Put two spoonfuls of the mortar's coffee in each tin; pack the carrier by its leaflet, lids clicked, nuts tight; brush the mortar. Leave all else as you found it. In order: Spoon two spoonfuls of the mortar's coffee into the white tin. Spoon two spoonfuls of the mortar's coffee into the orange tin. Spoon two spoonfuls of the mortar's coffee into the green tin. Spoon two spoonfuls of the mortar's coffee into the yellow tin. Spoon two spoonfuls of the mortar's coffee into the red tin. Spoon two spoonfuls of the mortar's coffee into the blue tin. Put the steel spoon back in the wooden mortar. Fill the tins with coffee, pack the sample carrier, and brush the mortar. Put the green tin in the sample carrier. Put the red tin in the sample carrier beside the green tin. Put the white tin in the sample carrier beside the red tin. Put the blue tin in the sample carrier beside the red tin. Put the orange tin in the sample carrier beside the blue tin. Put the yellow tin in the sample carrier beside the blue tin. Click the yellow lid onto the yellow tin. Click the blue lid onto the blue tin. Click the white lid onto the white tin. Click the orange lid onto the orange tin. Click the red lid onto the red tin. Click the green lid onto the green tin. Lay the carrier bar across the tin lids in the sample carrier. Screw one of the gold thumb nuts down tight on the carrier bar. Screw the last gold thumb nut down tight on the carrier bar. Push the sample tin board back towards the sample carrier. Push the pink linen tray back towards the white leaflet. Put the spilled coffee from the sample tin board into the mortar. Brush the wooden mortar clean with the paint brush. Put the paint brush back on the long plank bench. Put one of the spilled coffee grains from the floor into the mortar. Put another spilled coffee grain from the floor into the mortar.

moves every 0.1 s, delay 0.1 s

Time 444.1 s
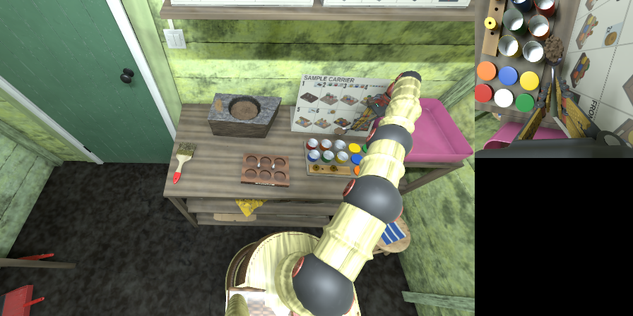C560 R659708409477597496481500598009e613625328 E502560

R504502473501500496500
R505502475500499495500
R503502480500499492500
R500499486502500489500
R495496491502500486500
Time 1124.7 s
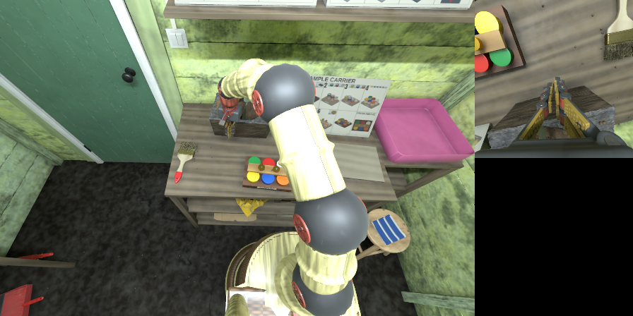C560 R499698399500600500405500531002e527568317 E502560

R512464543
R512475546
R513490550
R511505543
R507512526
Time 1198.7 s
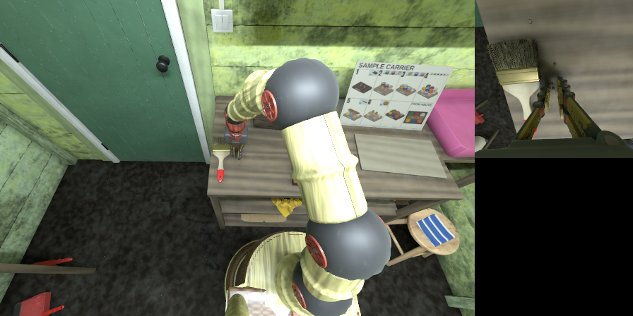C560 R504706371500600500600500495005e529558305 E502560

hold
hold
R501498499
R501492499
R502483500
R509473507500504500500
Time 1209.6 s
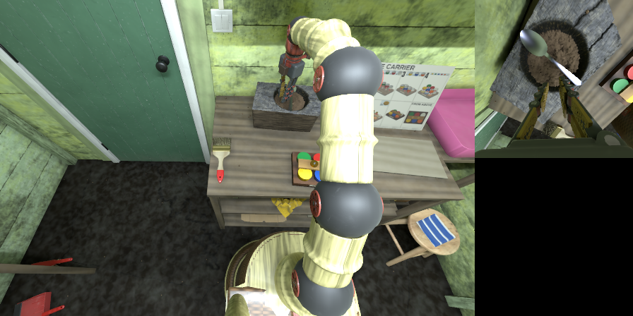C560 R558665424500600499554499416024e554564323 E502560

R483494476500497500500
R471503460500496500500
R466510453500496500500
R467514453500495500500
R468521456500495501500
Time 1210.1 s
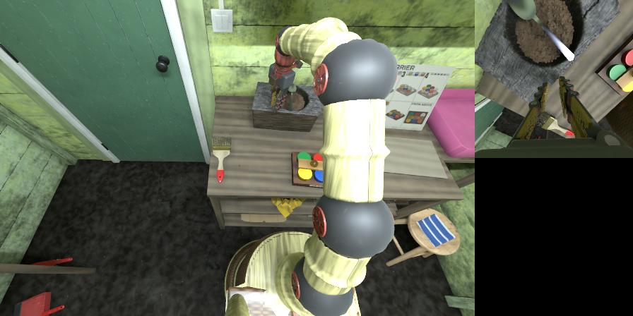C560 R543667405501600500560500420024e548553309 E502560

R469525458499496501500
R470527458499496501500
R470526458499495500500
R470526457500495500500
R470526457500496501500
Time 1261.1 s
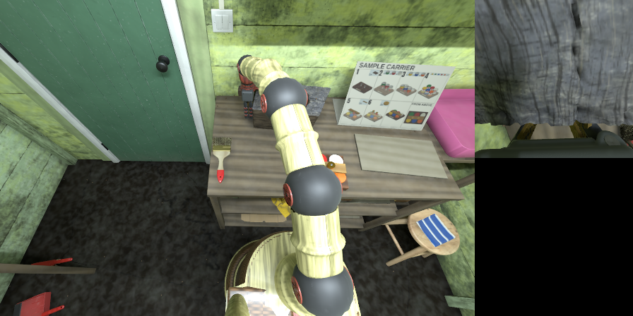C560 R522705433508600498485499401012e534593340 E502560

hold
R501495499
R499487499
R495474500
R490461500
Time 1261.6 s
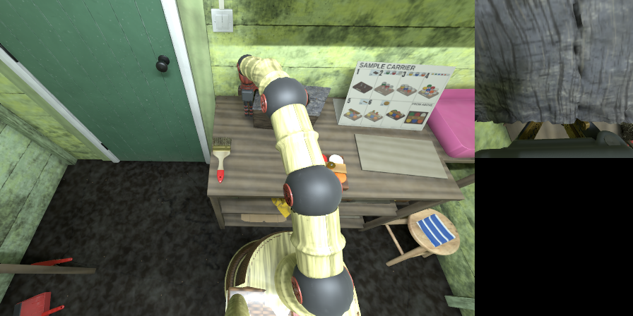C560 R521702433509600498485500401002e533590338 E502560

R489452500
R493446500
R501446499
R509446499
R521453498500500501500
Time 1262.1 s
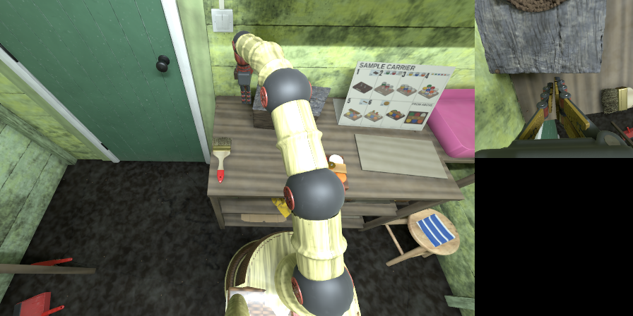C560 R519676434509600499484500401002e534580333 E502560

R534466496500500502500
R547480495500500503500
R555490495500500504500
R560495494500500504500
R561497493500500504500
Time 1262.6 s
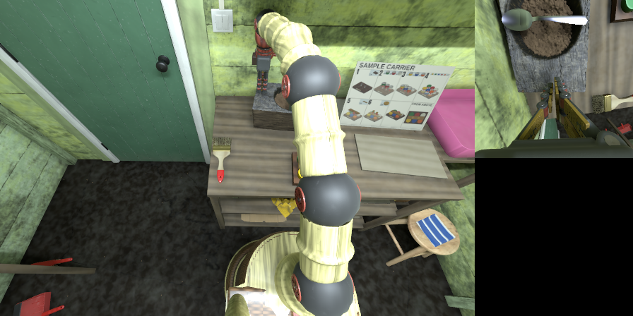C560 R538664433505600499484500401002e544572330 E502560

R549499494501500503500
R530505496
R512505498500500500500
R504503499
hold
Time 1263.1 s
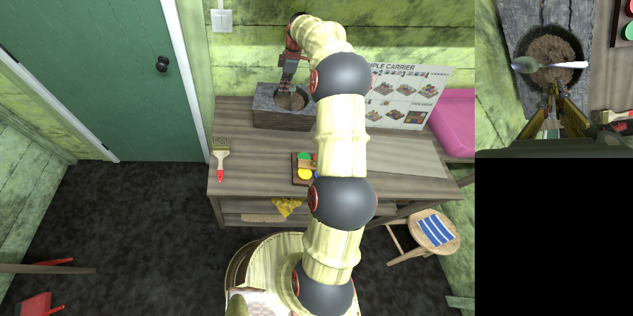C560 R559666430499600500485500401002e555570328 E502560

hold
hold
hold
R500499499500500500522
hold
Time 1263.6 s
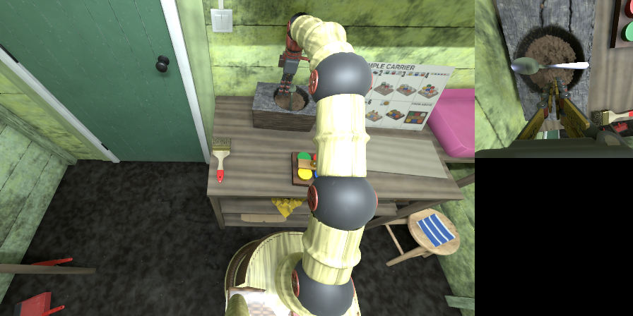C560 R559666430500600500484500401002e555570328 E502560

R501498498
hold
hold
hold
hold
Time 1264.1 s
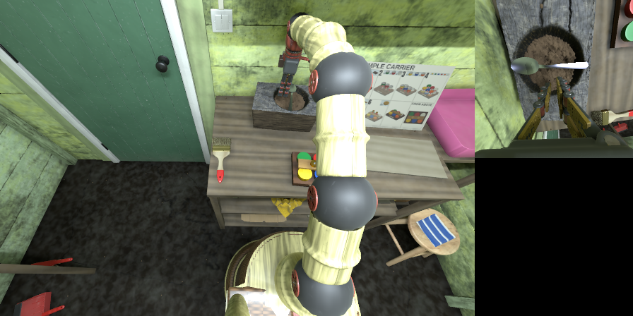C560 R559665430500600500485500401021e555570328 E502560

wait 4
E501500
E512500
E533500
E561501
E590502
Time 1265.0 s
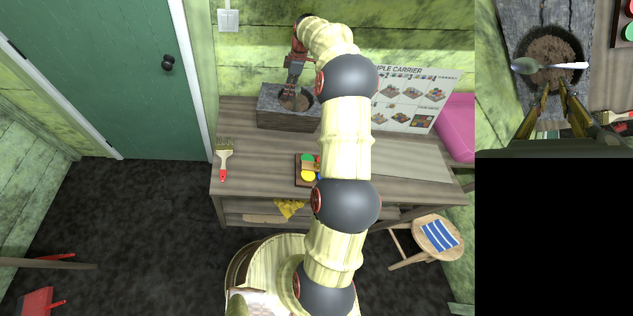C560 R574666425500600500477500403024e562570323 E506560

E616503
E638503
E655504
E665504
E668504
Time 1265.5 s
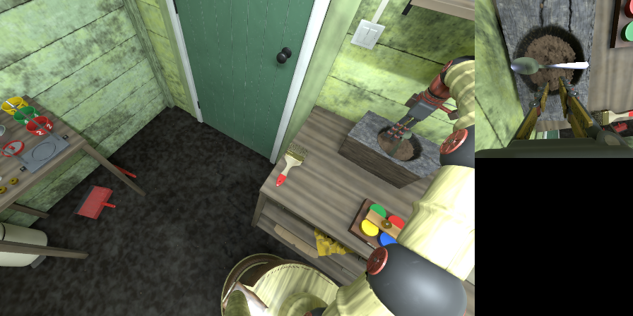C561 R682665337500600500420500439024e608570266 E546561

E665504
E655503
E639503
E617503
E591502
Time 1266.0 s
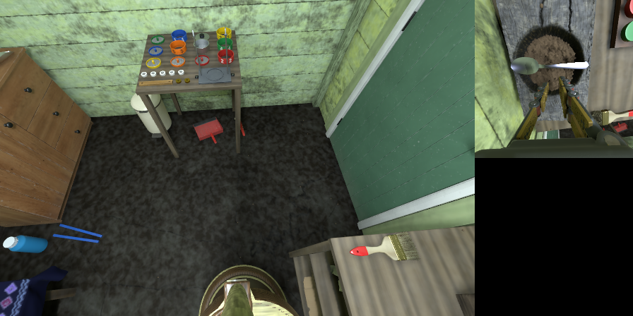C562 R701665167500600500402500520024e599569176 E594562

E561501
hold
hold
hold
hold
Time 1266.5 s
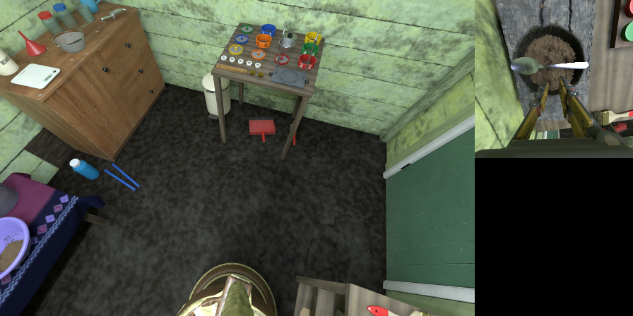C562 R677665117500600500411500545024e581569153 E610562

hold
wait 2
R499491500
R496485499500502500500
R482484496500510500500
R465488493500520500500
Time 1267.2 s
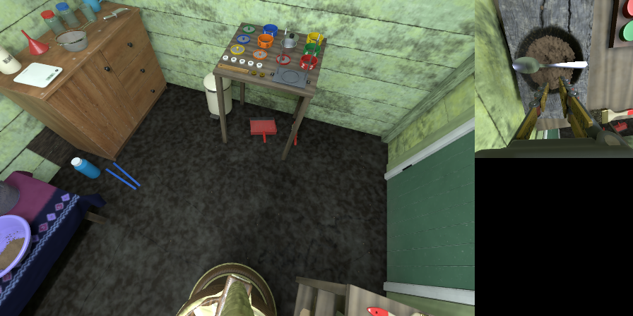C562 R675661116500600500413500548024e577566153 E610562

R452492490500528499500
R445497489501532500500
R442501489501534501500
R443502488500535501500
R443502488500535501500
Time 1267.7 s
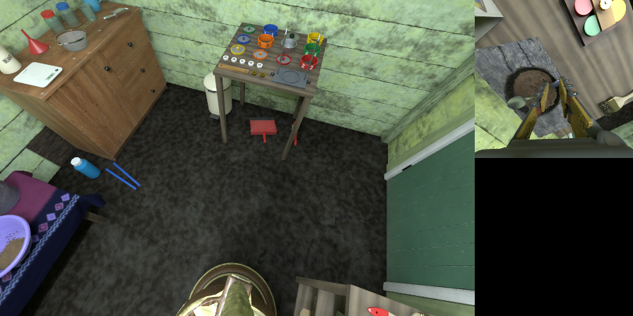C562 R649660111501600500452500588024e557550154 E610562

R443501489500534501500
R442501489500534501500
R442500489501535501500
R442501489501535502500
R443501489500534502500
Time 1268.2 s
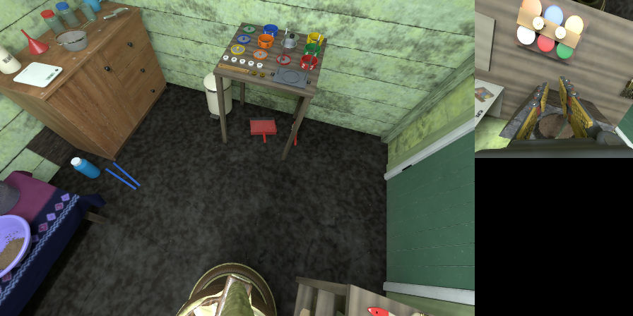C562 R618661105501600501517499599024e538541156 E610562

R447501490500532501500
R453500491500528501500
R466500493500520502500
R479500496500512502500
R491499498500506501500
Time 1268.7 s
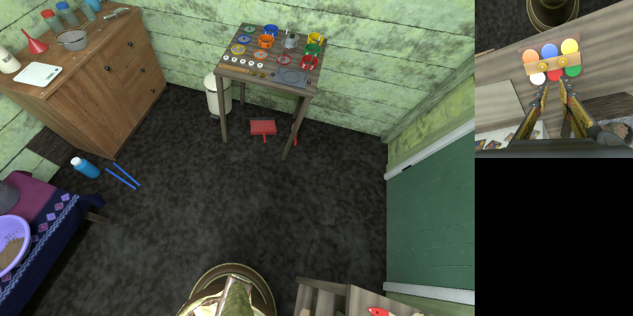C562 R596662101501600500561499580024e528537159 E610562

R497498500
hold
hold
hold
hold
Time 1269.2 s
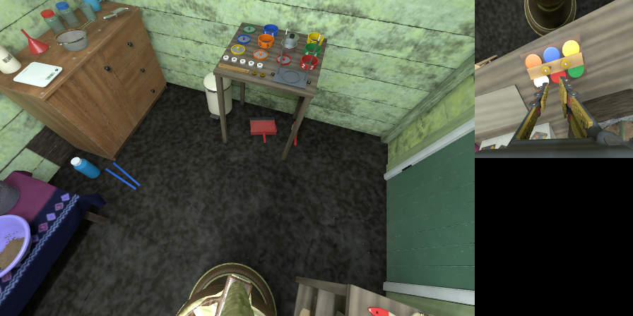C562 R593662101500600500565500576024e526537159 E610562

B500500501
B499500506
B497499512
B496499518
B494498524
B493497529
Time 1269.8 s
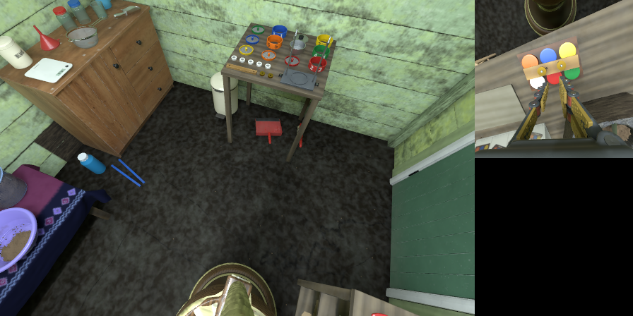C562 R593662101500600500565500576024e526537159 E610562

B492497535
B491497541
B489496547
B488496552
B487495556
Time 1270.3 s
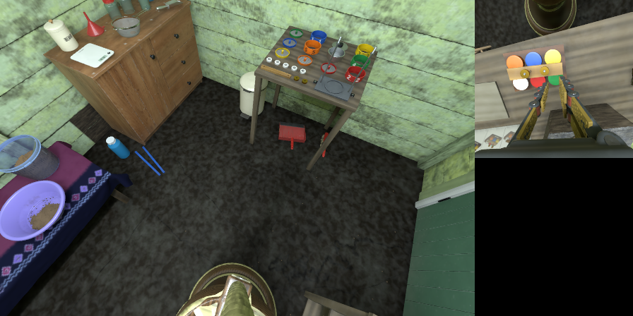C562 R593663101500600500565500576024e526537160 E610562

B486494561
B485494565
B484494569
B484494572
B483493575
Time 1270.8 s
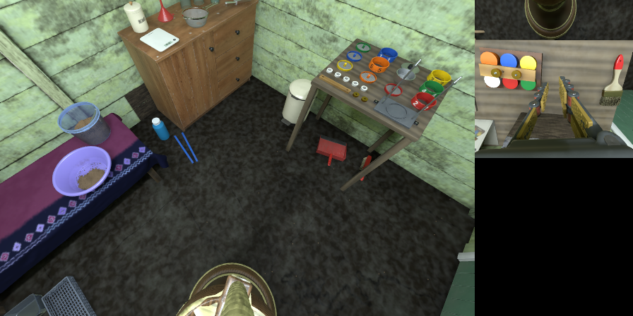C562 R593662101500600500565500576024e526537159 E610562

B482493578
B482493581
B481492582
B481492583
B481492585
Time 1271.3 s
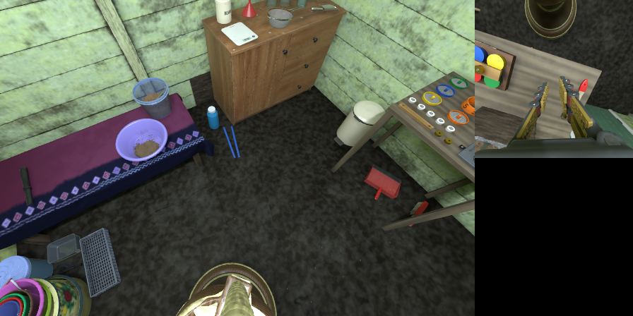C562 R593662101500600500565500576024e526537158 E610562

B481492585
R499499500 B481492585
B481493584
B481493583
B481492582
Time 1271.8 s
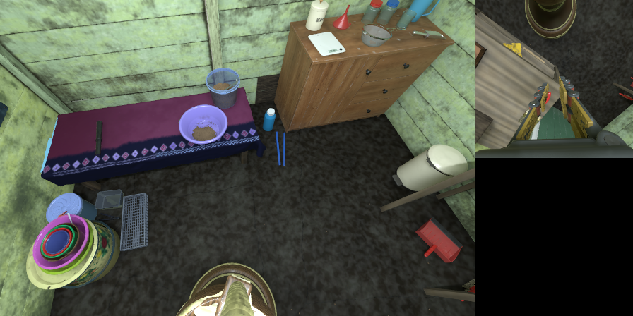C562 R593663101500600500565500576024e526537159 E610562

B481492581
B482493578
B483493575
B484493572
B484494569
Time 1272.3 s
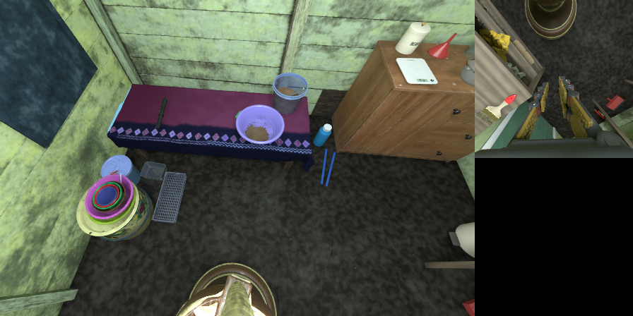C562 R593663101500600500565500576024e526537159 E610562

B485494565
B486495561
B487495557
B488495552
B489496546
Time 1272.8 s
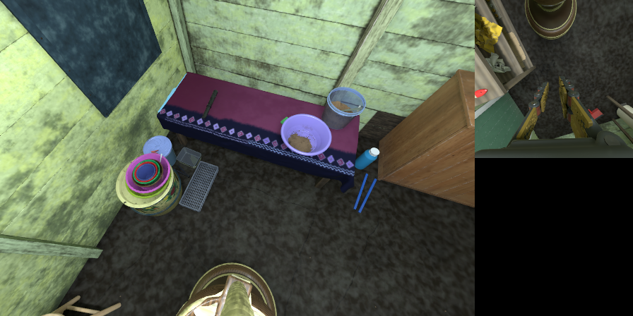C562 R593662101500600500565500576024e526537159 E610562

B491497541
B492497536
B493497530
B494498523
B496499518
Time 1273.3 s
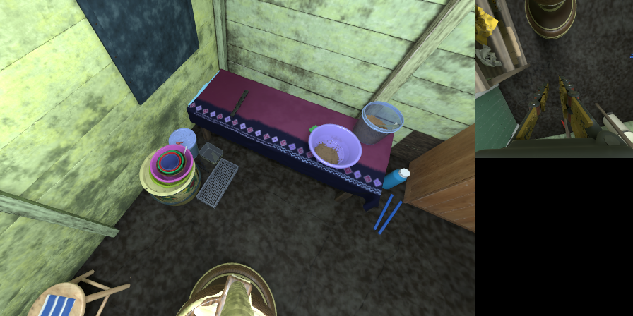C562 R593663101500600500565500576024e526537159 E610562

B498499512
B499499505
hold
hold
hold
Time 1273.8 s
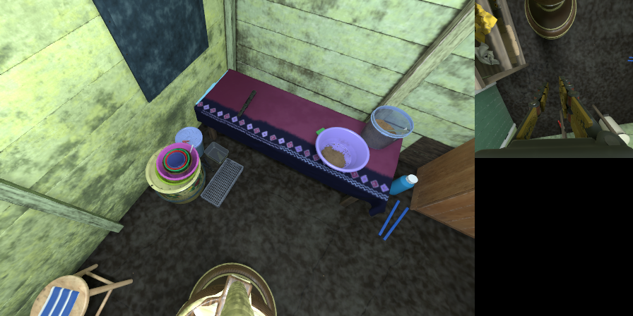C562 R593663101500600500565500576024e526537159 E610562

hold
E498500
E486501
E466501
E441501
E415501
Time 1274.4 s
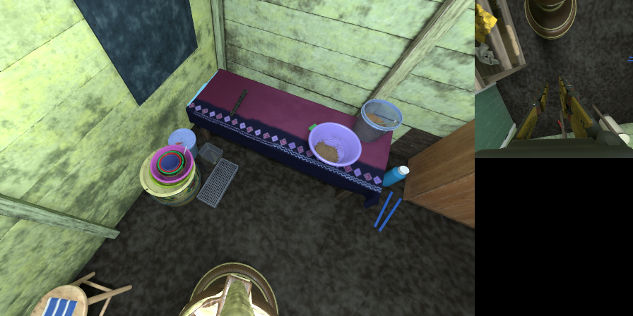C562 R608662112500600500555500583024e535537163 E603562

E391502
E369502
E351502
E337502
E328502
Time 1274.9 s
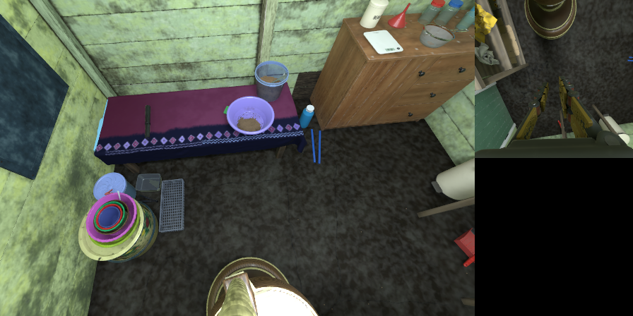C563 R660662209500600500487500599024e572537199 E563563

E324503
E325503
E330503
E340502
E355502
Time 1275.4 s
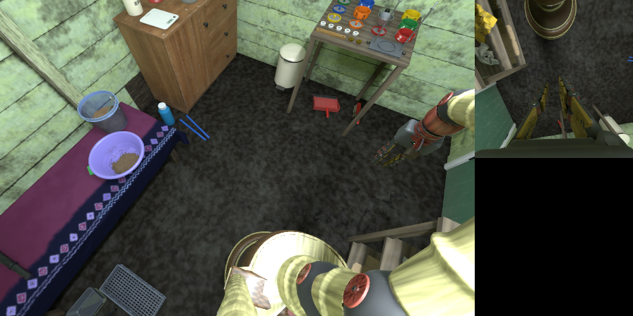C564 R614662344500600500412500548024e570536267 E509564

E374502
E396502
E422501
E449501
hold
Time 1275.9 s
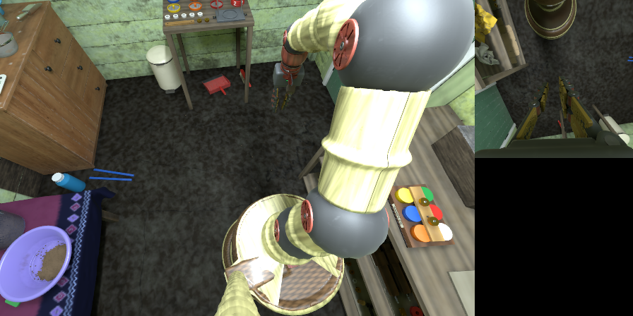C564 R539662385500600500400500496024e541536297 E477564

hold
hold
hold
hold
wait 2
R500507499
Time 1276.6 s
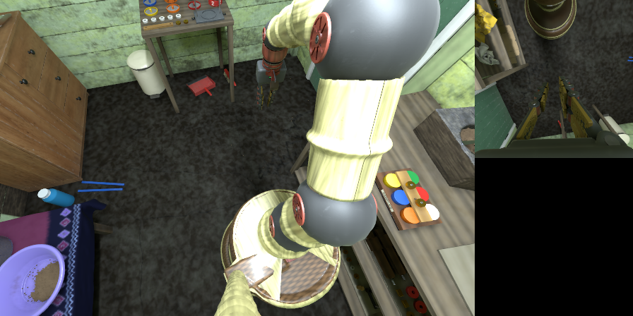C564 R533662387500600500400500492024e539536298 E475564

R500517499
R500534499
R500547499
R500557499
R501560499
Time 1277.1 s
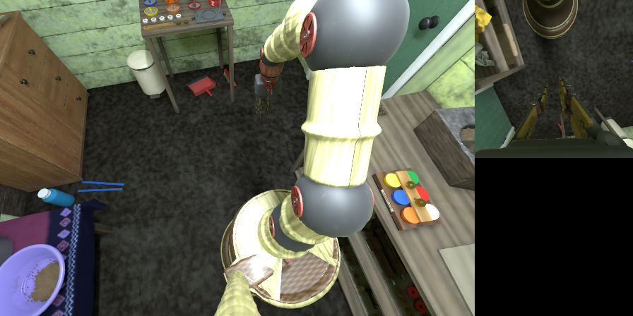C564 R533683387500600499400500492024e538543310 E475564

R501561499
R500561499
R500561499
R500561499
R500561499
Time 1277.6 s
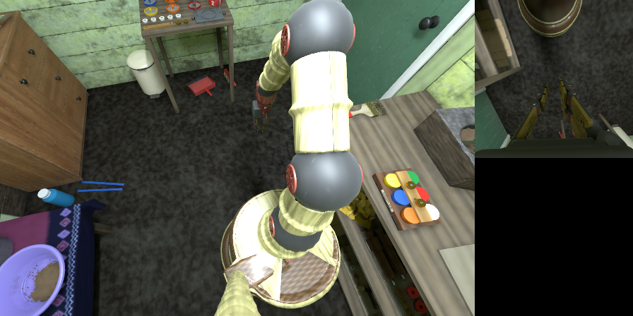C564 R533717387500600499400499492024e537560330 E475564

R500561499
R500561499
R500561499
R500561499
R500561500
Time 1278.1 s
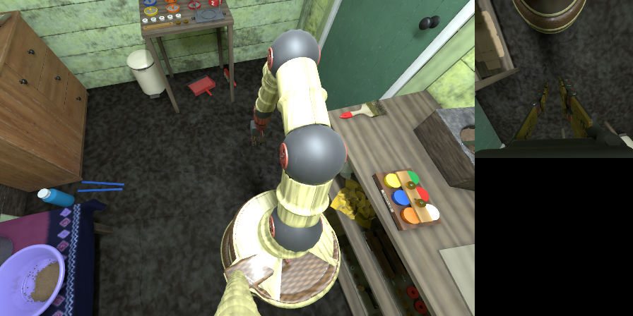C564 R533748387500600499400499491024e536579345 E475564

R500561499
R500561500
R499561500
R499562499
R500561499
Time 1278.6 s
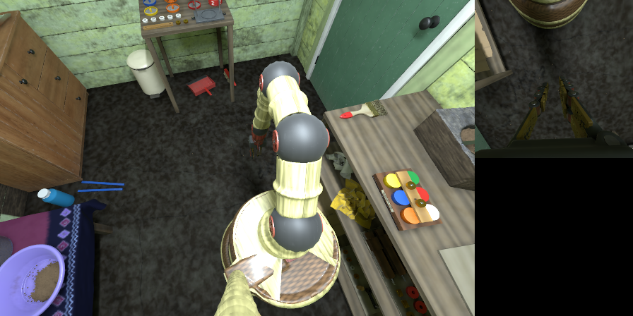C564 R533786387499600499400499491024e534615359 E475564

R500561499
R500561500
R500561500
R500561500
R499560500
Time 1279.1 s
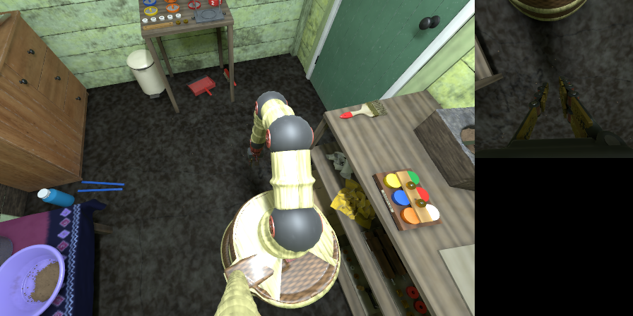C565 R533817387499600498400499491024e534642362 E475564

R499558500
R500552500
R500538500
R500522501
R500509501
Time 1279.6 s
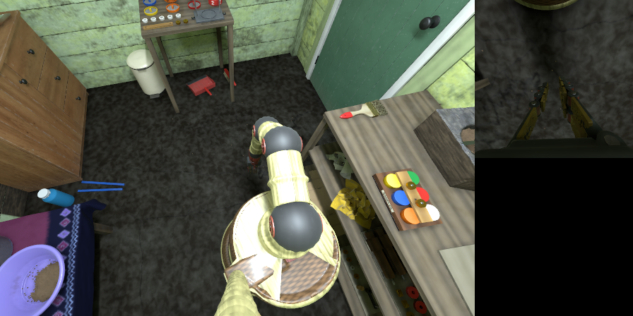C565 R532845387499600499400499491024e534675358 E475564

hold
hold
hold
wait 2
R499498500
hold
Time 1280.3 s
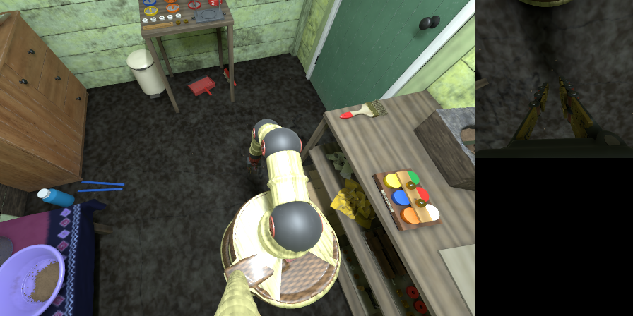C564 R533846387499600500400499491024e534676358 E475564

R499498500
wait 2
R500499499
R500502499e498506500
R500508499e498512500
R500515499e498519500
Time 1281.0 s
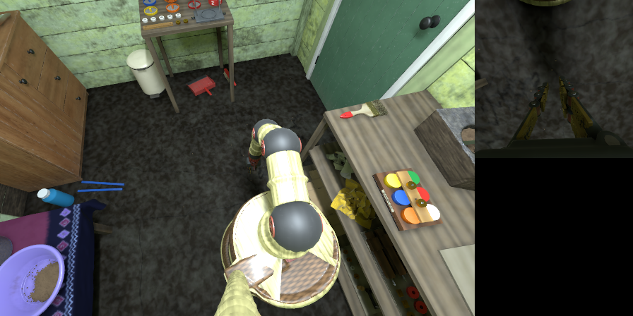C564 R532846387499600500400499491024e534675358 E475564

R500520500e499524499
R500524500e499529498
R500525500e499530498
R500522500e499526499
R500520500e499524500
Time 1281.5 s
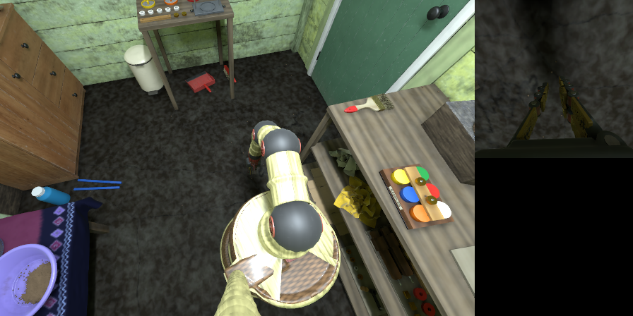C565 R532848387499600500400499491024e534676358 E475564

R500519499e499523500
R500519498e499523499
R500517500e499522499
R500517500e499521499
R500516500e499520500
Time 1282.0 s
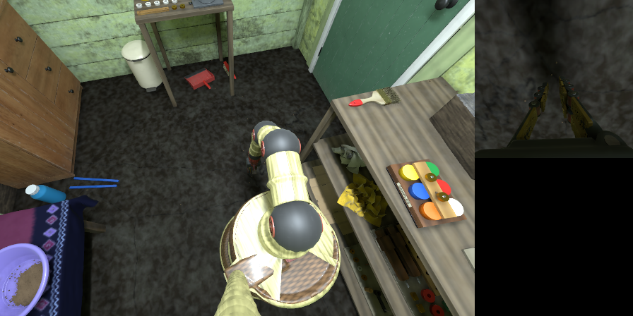C564 R532848387499600500400499491024e534678358 E475564

R500516499e499520500
R500515500e499519500
R500514499e499518500
R500509500e498512501
R500503500e498506502
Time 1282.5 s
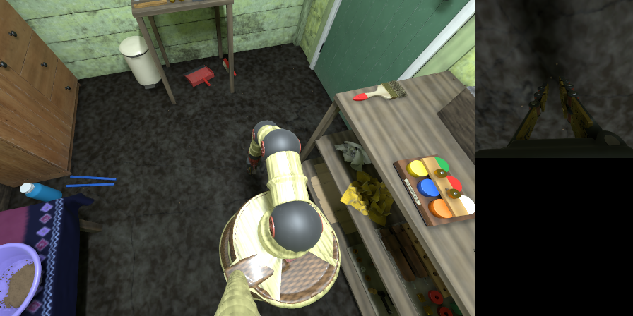C565 R532848387499600500400499491024e534677358 E475564

Re499503500
Re499503499
hold
hold
R500501499500494499540
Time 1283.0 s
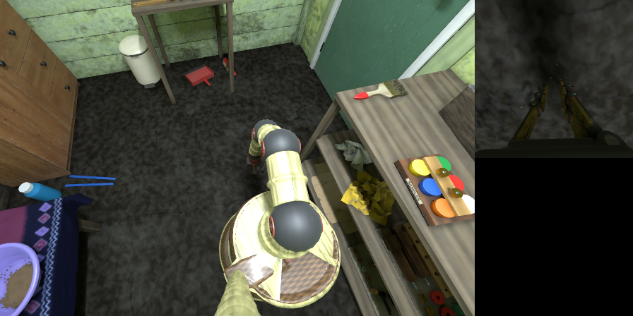C564 R532847387499600500400499491024e534677359 E475564

R500505498501488499540
R500511496501478500540
R500516495500468500540
R500520494500460500540
R500522493501457500535
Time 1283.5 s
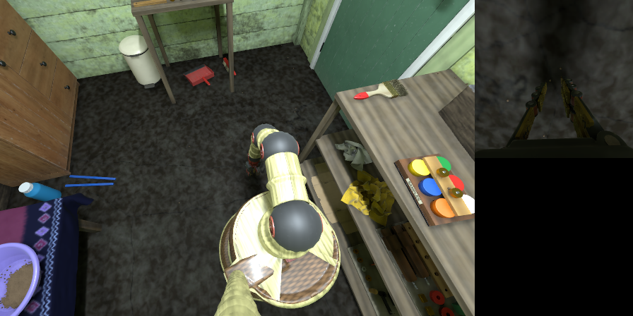C564 R532855385500600500416500446041e534685356 E475564

R501522494501464500500
R500521495500475500500
R500519498501487500500
R500515499501496500500
R500507500
